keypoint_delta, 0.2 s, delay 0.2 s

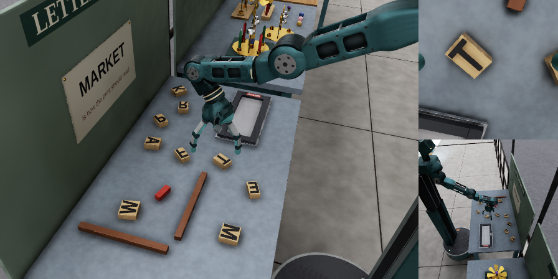R 52 751 879, 0 100 0, -86 0 52, 138, tips 0 -78 153, 67 39 153, -67 39 153. Base. Camera 1674, 3 65 76, 100 -4 0

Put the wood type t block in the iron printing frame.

R501502501450498480550502509t500512500i485492500m515492500
